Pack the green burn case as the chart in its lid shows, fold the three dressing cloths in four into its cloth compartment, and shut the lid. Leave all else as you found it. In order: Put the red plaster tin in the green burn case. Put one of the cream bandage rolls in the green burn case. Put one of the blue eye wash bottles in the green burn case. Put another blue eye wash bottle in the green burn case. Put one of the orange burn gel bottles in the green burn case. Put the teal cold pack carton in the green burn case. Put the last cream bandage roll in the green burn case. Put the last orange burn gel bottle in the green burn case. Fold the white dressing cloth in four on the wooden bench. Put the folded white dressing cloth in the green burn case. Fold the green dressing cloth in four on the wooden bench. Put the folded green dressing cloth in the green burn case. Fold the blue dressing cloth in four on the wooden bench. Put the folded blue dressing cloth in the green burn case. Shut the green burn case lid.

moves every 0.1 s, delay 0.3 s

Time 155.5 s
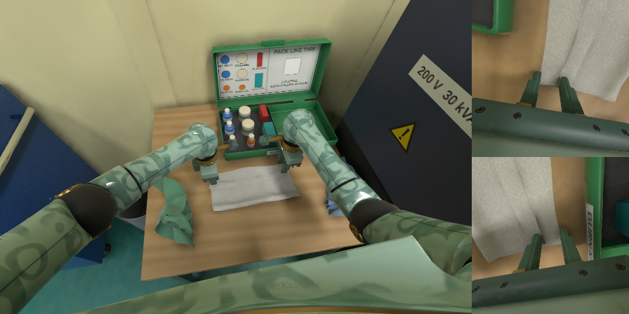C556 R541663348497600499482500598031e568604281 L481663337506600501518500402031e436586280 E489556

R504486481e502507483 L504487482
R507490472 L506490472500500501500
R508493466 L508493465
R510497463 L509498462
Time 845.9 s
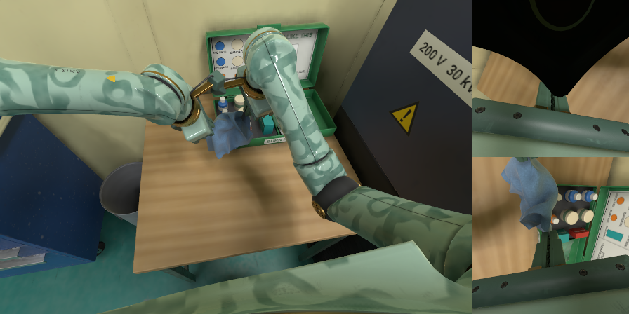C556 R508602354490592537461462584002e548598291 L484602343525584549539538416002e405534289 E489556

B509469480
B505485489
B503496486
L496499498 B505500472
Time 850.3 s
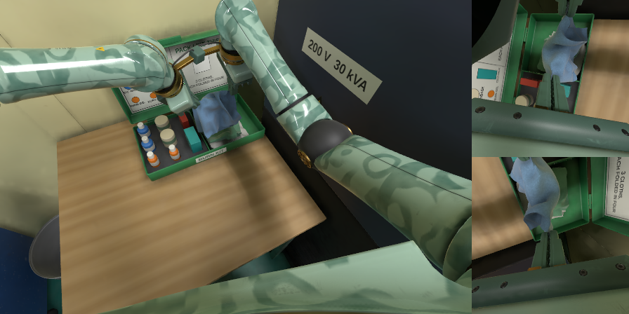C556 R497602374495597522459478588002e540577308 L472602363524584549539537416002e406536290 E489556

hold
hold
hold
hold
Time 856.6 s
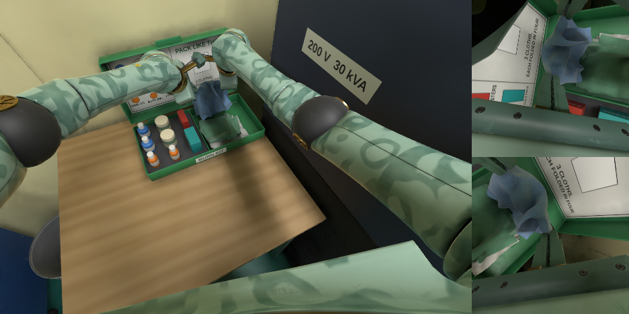C556 R491617404488582556491443581002e535567312 L466617393518575564533557425002e427554295 E489556

hold
hold
hold
hold
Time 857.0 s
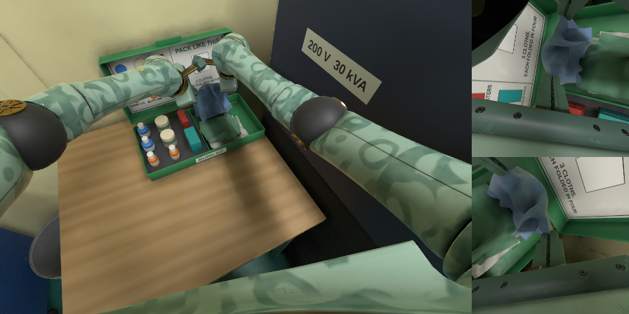C556 R491619404488582556491443581002e535567311 L466619393518575564533557425002e429555295 E489556

hold
hold
hold
hold
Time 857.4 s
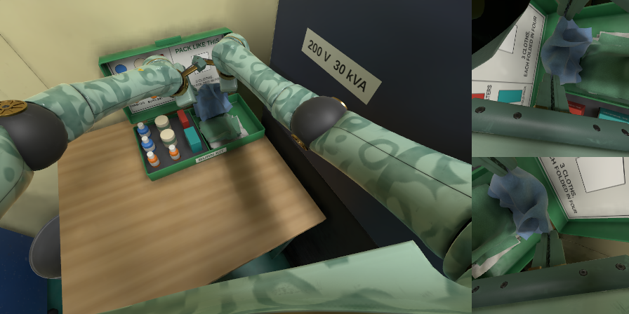C556 R491619404488582556491443581002e535567311 L466619393518575564533557425002e429555295 E489556

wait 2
R500499500
Re498503499
Le500497501
L500500499
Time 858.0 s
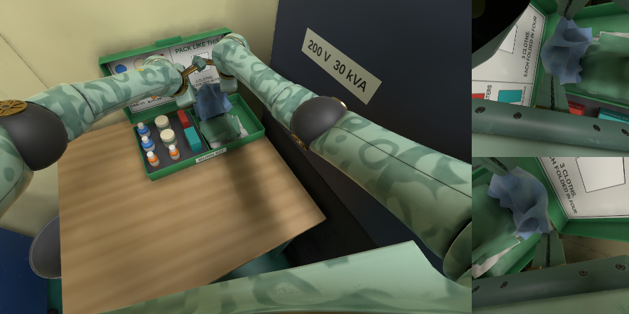C556 R491619404488582556491443581002e535567311 L466619393518575564533557425002e429555295 E489556

hold
hold
hold
hold
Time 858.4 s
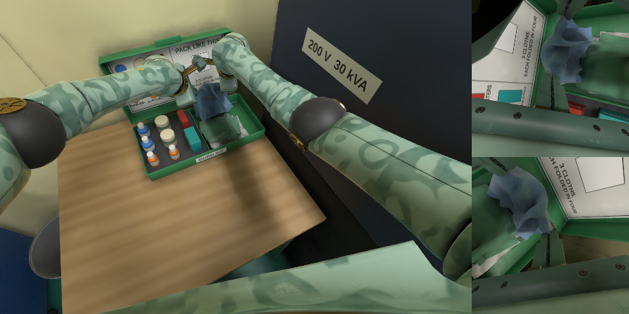C556 R491618404488582556491443581002e534567311 L466619393518574564533557425002e429554295 E489556

R501500498 L501500499
R501502497 L501501497
R502504496499499499500 L502502495499500500500
R502505495499498498500 L502503494
R503506494498498498500 L503505492498499499500
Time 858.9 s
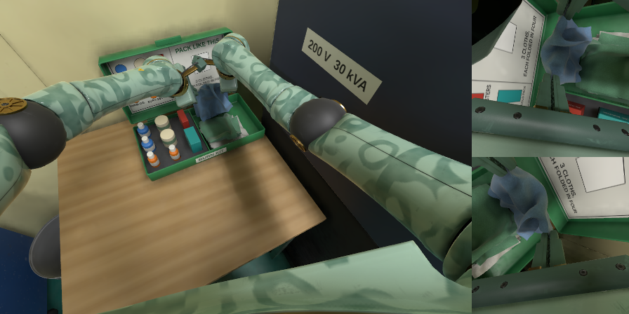C556 R491619404488582556491443581002e534568311 L466619393518575564533557425002e429555295 E489556

R504508492498498497500 L504506491
R504507491498498497500 L505506490498499499500
R504507491498498497500 L505506490
R505505490498498498500 L505505490498500499500
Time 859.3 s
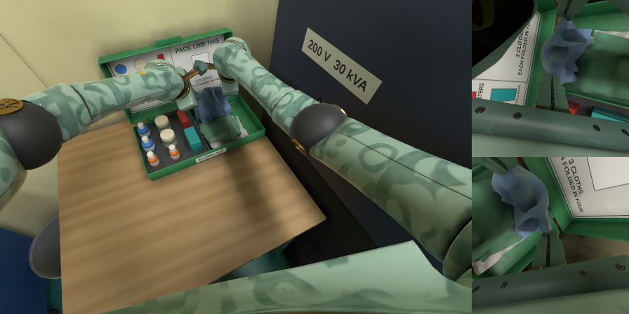C556 R492621402489583554488445582002e535570310 L467621391518576563535555424002e427555295 E489556

R505505489498498497500 L504504490
R505505490498497497500 L505504490499499499500
R505505490498497497500 L505504490499499499500
R505505489498498497500 L505505490498499499500
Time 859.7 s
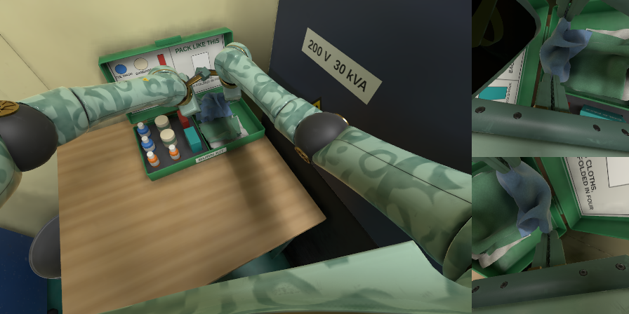C556 R494625397491585551482448584002e538575308 L469624386518577561536553423002e425555294 E489556

R505505489498498497500 L504505490498499499500
R505505490498498497500 L504505489498500499500
R505505490498498497500 L504505490499500499500
R504504491498498498500 L504505491499499499500
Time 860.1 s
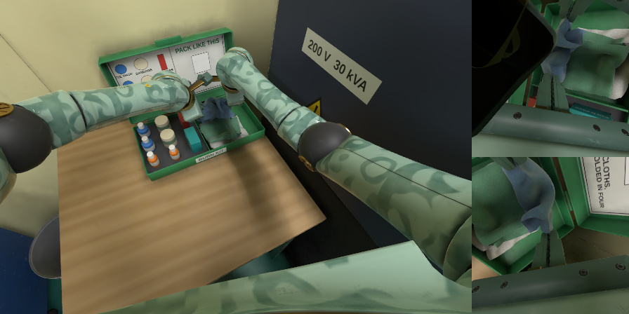C556 R495627393492587549478451584002e540578307 L471626383519578560538551422002e424555294 E489556

R503504492498498498500 L504504492499499499500
R502503494 L503503494
R502501496499499499500 L502502496499500500500
R501500498
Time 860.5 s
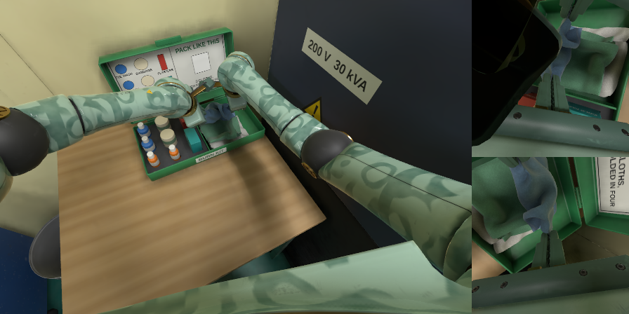C556 R497629390494589546473454585002e542581305 L473628379519579559539549422002e422556293 E489556

hold
hold
hold
hold
R501500498500499499500 L501500499e500497501
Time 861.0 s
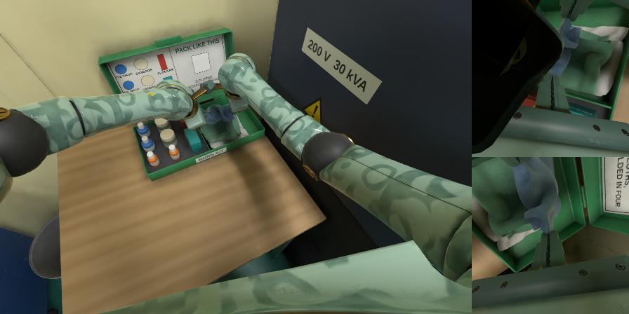C556 R498630388495589545472456585002e542582305 L473629378519579558539548421002e422557293 E489556

R501501497 L501501498e500498501
R502503496499499499500 L502502496500499499500e499500500
R503504494498498498500 L502503494
R504505492497498497500 L503505493500498499500
R504505492497497497500 L503506492
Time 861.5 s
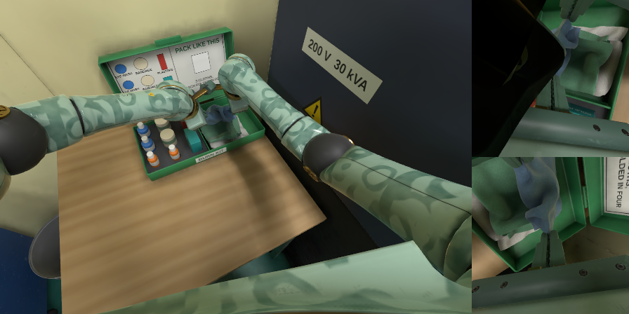C556 R498630388495589545470456585002e543583304 L474629377519579558539548422002e422556293 E489556

R503505492497497497500 L503506492499498499500
R503505492496497497500 L503506492
R504506492496498498500 L504506492499498500500
R504506492496498498500 L504506492
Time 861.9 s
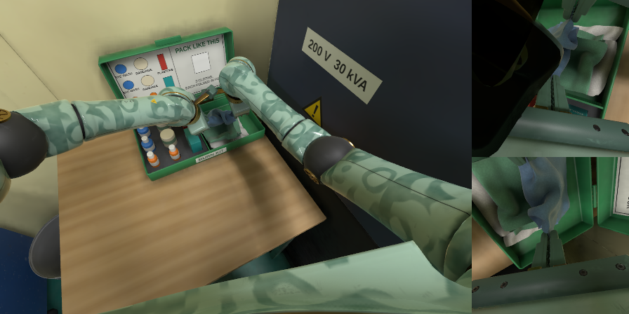C556 R500632384497591541465461585002e543584304 L475632374519579558542547422002e421557292 E489556

R504506491497499498500 L504506492499499500500
R503506492496500498500 L504507491498500500500
R504507492496501498500 L503507491498501501500
R503506492496501499500 L504507492498502501500
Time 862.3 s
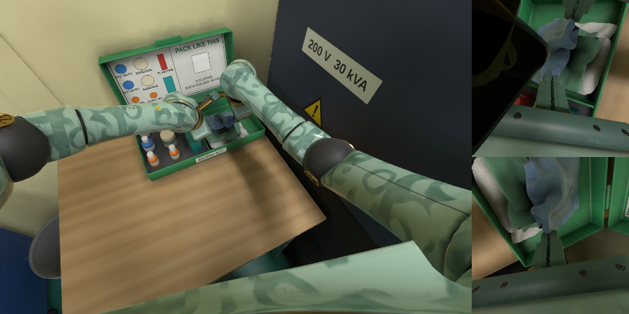C556 R501635382499593536462466586002e543584303 L476634371518580558544546423002e421559292 E489556

R504507492495501499500 L504507492498502501500
R503506493495501499500 L504507492497501501500
R503506493496502499500 L503506493498501501500
R503505493497502499500 L503505494498501501500
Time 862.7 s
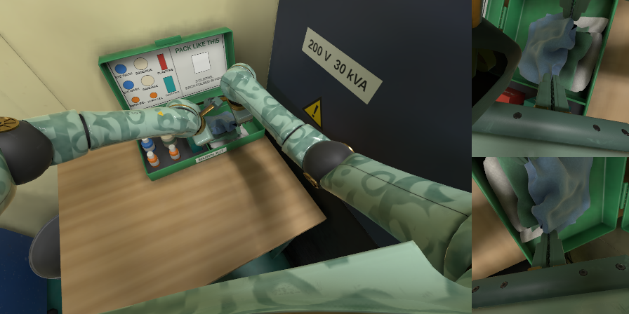C556 R503638378501595531462472588002e543585302 L478637368518582555542544421002e421560292 E489556

R502503495 L502504495499501501500
R501501497498500500500 L502502496499501501500
hold
hold
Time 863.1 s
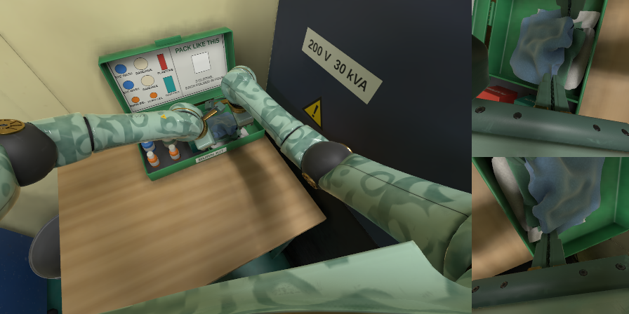C556 R504640376503597525464478591002e542586302 L479640365517584552540542419002e423561292 E489556

hold
R500500500501500500510 L500500500500500500510
R500500500500500500505 L500500500500500500505
R501500499
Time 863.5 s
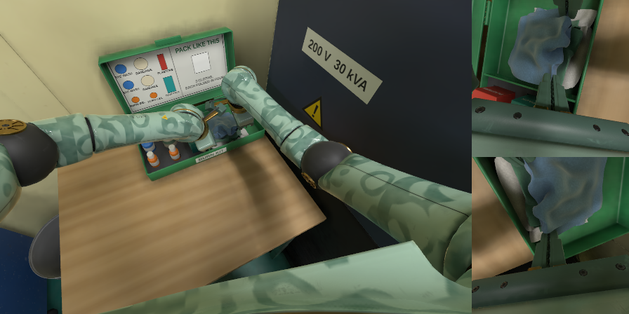C556 R504641375503597524464479591002e542585302 L479640365517584552539542418002e423561292 E489556

R500499499500500500500 L500499499
hold
hold
hold
